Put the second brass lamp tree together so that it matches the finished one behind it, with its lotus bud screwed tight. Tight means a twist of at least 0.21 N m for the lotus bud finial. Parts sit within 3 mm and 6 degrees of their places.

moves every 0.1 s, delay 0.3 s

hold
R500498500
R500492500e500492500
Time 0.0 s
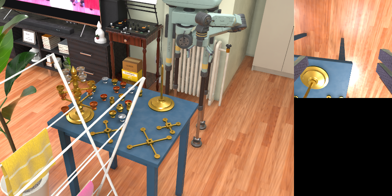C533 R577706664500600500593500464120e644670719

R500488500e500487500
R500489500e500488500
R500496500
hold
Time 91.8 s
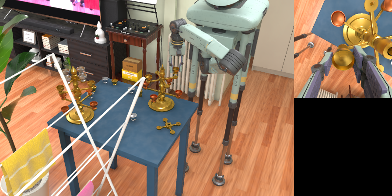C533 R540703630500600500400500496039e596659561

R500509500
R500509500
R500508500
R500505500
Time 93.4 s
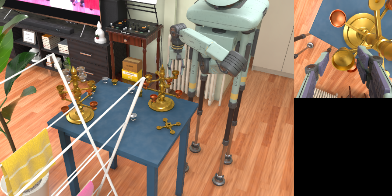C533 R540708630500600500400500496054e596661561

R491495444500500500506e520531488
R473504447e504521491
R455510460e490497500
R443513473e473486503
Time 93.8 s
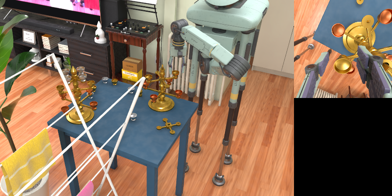C533 R539701615499600501400499496054e603668558

R437515480e458490502
R435516483e451498501
R436515485e448508500
R440514486e450512501
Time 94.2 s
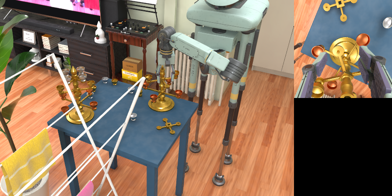C533 R517706602501600501400501496060e592667557

R449513489
R462510492
R475506495
R487503497
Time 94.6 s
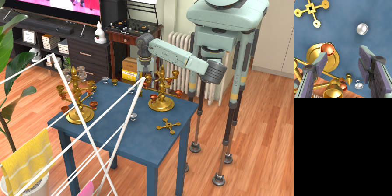C533 R492712597501600501400501496060e572670558

R494501498
hold
hold
hold
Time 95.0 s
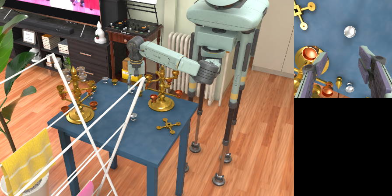C533 R485713595500600500400500496060e566671560

B499499500
B497496500
B494491500
R500500501 B491486500
B488482500
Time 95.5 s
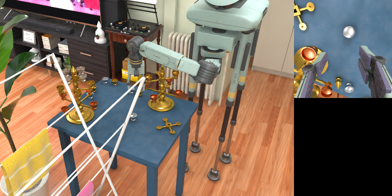C533 R485713596500600500400500496060e566671560

B485478500
B483474500
B480470500
B478467500
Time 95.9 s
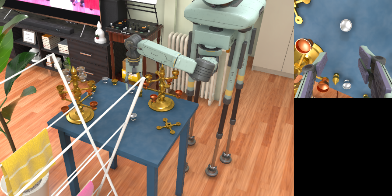C533 R481713603500600500400500496060e562671568

B476463501
B475461501
B473459500
B471457500
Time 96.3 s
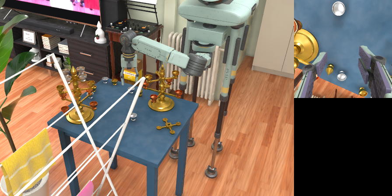C533 R473713618500600500400500496060e555671582

B471456500
B470455500
B471456500
B471456500
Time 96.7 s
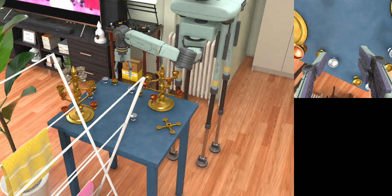C533 R463713637500600500400500496060e544671601

B471456500
B472458500
B473459501
B474461501
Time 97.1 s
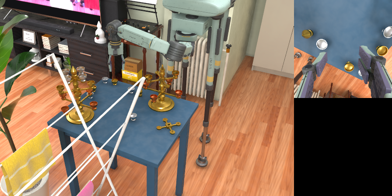C533 R452713657500600500400500496060e534671621

B476464500
B478467500
B480470500
B483474500
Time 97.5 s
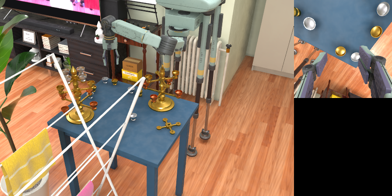C533 R443713674500600500400500496060e524671639

B486478500
B488482500
B491487500
B494491500
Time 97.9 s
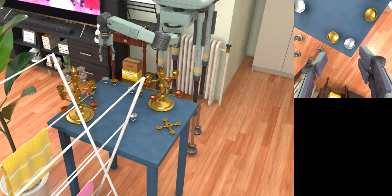C533 R436713686500600500400500496060e518671651

hold
hold
hold
hold
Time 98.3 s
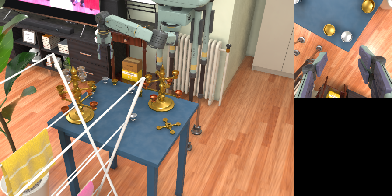C533 R434713691500600500400500496060e515671655

hold
R503507498500496500497
R506514496500490500500
R510523493500484500500
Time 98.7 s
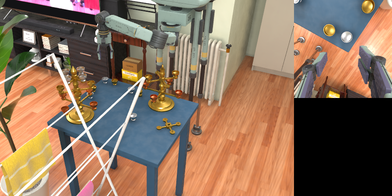C533 R434713691500600500400500496060e516671655

R513530492500480500500
R515537490500475500500
R517540489501472500500
R516537489501474500500
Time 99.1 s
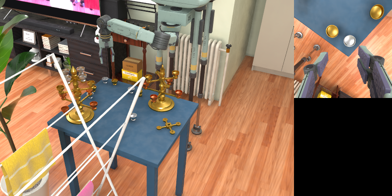C533 R438722688500600499403500475057e521673653

R514532491500478500500e516512494
R510524494500484500500
R507515496500490500500
R504508497500494500500
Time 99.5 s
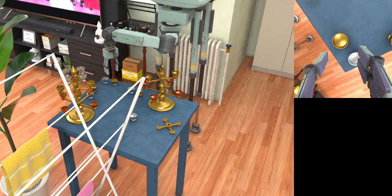C533 R445738684500600500419500441057e529677650

R502504499500497500500
hold
R500500500
R500500500
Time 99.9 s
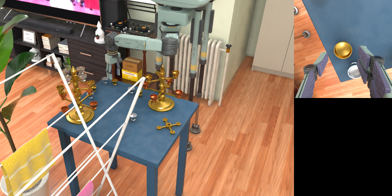C533 R447743682500600500426500433057e531679650

hold
R500501500
R500508499
R501515499
R501519499
R501518500
R500515500
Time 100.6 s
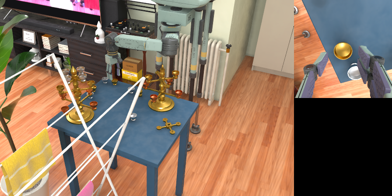C533 R447745682500600500426500433057e531680649

R500511500500500500460
R500505500500500500460
R500502500500500500460
R500500500500500500460
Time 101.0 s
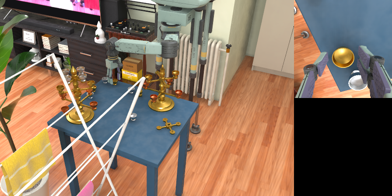C533 R447752682500600500426500433057e531683649

R500500500500500500460
hold
hold
hold
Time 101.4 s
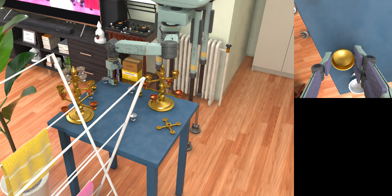C533 R447753682500600500426500433039e530683649

R500498500
R502486499
R507472496
R521464488
